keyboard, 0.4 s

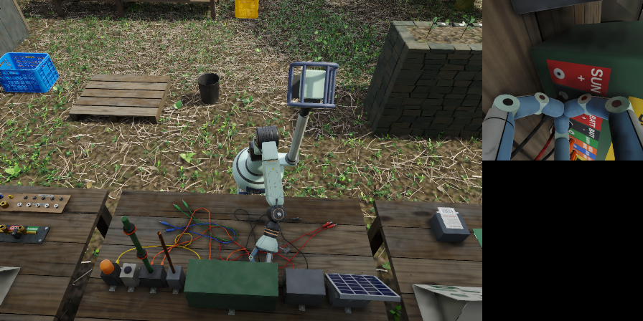R 80 1311 563, -29 52 -80, -62 -74 -26, 1, tips 0 -7 128, 5 6 130, -9 4 131. Base. Camera 1359, 0 74 67, 100 0 0

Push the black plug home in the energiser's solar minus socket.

> a1 f8 w23 z24 thumb 0 -5 0 index 2 0 0 middle -3 2 1
